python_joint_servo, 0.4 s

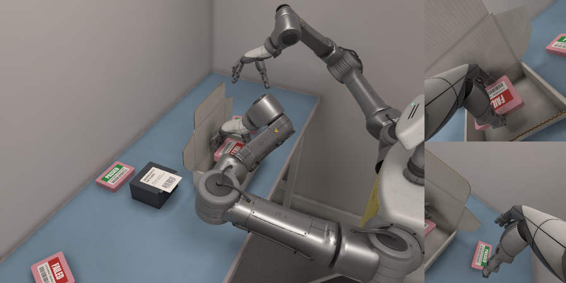R joints 81 73 -35 93 -102 97 -145, 614 -300 252, 0 0 -100, 100 0 0, 104, tips 9 -10 133, 25 112 135, 7 113 135, -11 113 131. L joints 94 29 -69 114 62 -100 100, 584 -87 107, 0 0 -100, -100 1 0, 81, tips 11 -4 134, 25 -104 137, 6 -99 136, -11 -100 131. Torso joints 496. Base. Camera 223 804 884, 35 -71 -61, -90 -44 0
right.servo_j([1.409, 1.276, -0.617, 1.623, -1.774, 1.695, -2.534])
right.gripper.move(0.104)
right.move_thumb(0.009, -0.010, 0.133)
right.move_index(0.025, 0.112, 0.135)
right.move_middle(0.007, 0.113, 0.135)
right.move_ring(-0.011, 0.113, 0.131)
left.servo_j([1.645, 0.513, -1.199, 1.993, 1.088, -1.739, 1.744])
left.gripper.move(0.081)
left.move_thumb(0.011, -0.004, 0.134)
left.move_index(0.025, -0.104, 0.137)
left.move_middle(0.006, -0.099, 0.136)
left.move_ring(-0.011, -0.100, 0.131)
torso.move(0.496)
base.move(0.000, 0.000, 0.000)

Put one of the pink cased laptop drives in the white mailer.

right.servo_j([1.408, 1.277, -0.617, 1.624, -1.774, 1.694, -2.534])
left.servo_j([1.559, 0.496, -1.295, 2.021, 0.970, -1.690, 1.794])
left.gripper.move(0.066)
left.move_thumb(0.008, -0.024, 0.133)
left.move_index(0.024, -0.101, 0.137)
left.move_middle(0.006, -0.091, 0.134)
left.move_ring(-0.011, -0.098, 0.131)
